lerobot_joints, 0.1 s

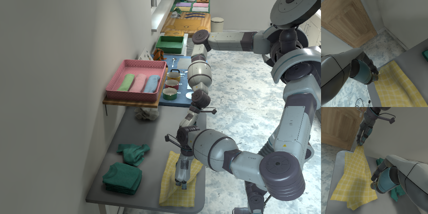R joints 95 31 -117 120 17 -40 71, 507 112 882, 11 13 -99, 55 81 17, 2, tips 21 47 153, 29 71 154, 6 69 154. L joints 68 72 -79 120 55 -92 142, 503 402 878, 0 -28 -96, 0 -96 28, 0, tips 21 -50 154, 30 -67 155, 6 -62 154. Torso joints 535. Base. Camera 456 1285 1892, 13 -82 -56, -99 -15 -1
{"right_j1.pos": 95.0, "right_j2.pos": 30.7, "right_j3.pos": -117.1, "right_j4.pos": 120.3, "right_j5.pos": 16.8, "right_j6.pos": -40.0, "right_j7.pos": 71.4, "right_grip.pos": 2, "right_thumb_x.pos": 21.1, "right_thumb_y.pos": 47.3, "right_thumb_z.pos": 153.0, "right_index_x.pos": 29.3, "right_index_y.pos": 71.3, "right_index_z.pos": 154.2, "right_middle_x.pos": 5.7, "right_middle_y.pos": 68.8, "right_middle_z.pos": 154.2, "left_j1.pos": 67.9, "left_j2.pos": 71.9, "left_j3.pos": -78.5, "left_j4.pos": 120.1, "left_j5.pos": 55.2, "left_j6.pos": -91.8, "left_j7.pos": 141.6, "left_grip.pos": 0, "left_thumb_x.pos": 21.4, "left_thumb_y.pos": -50.1, "left_thumb_z.pos": 153.7, "left_index_x.pos": 30.1, "left_index_y.pos": -66.8, "left_index_z.pos": 155.4, "left_middle_x.pos": 6.1, "left_middle_y.pos": -62.0, "left_middle_z.pos": 154.2, "t1.pos": 535.3, "forward.pos": 0.0, "left.pos": 0.0, "turn_left.pos": 0.0}

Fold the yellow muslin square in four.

{"right_j1.pos": 93.0, "right_j2.pos": 31.7, "right_j3.pos": -114.0, "right_j4.pos": 120.8, "right_j5.pos": 14.8, "right_j6.pos": -44.2, "right_j7.pos": 74.5, "right_grip.pos": 0, "right_thumb_x.pos": 21.1, "right_thumb_y.pos": 51.3, "right_thumb_z.pos": 153.0, "right_index_x.pos": 29.3, "right_index_y.pos": 67.3, "right_index_z.pos": 154.2, "right_middle_x.pos": 5.7, "right_middle_y.pos": 64.9, "right_middle_z.pos": 154.2, "left_j1.pos": 68.7, "left_j2.pos": 71.9, "left_j3.pos": -77.1, "left_j4.pos": 118.4, "left_j5.pos": 57.7, "left_j6.pos": -90.8, "left_j7.pos": 139.3, "left_grip.pos": 0, "left_thumb_x.pos": 23.3, "left_thumb_y.pos": -67.2, "left_thumb_z.pos": 147.9, "left_index_x.pos": 29.4, "left_index_y.pos": -55.8, "left_index_z.pos": 151.5, "left_middle_x.pos": 5.7, "left_middle_y.pos": -57.7, "left_middle_z.pos": 152.1, "t1.pos": 535.4, "forward.pos": 0.1, "left.pos": 0.0, "turn_left.pos": 0.0}
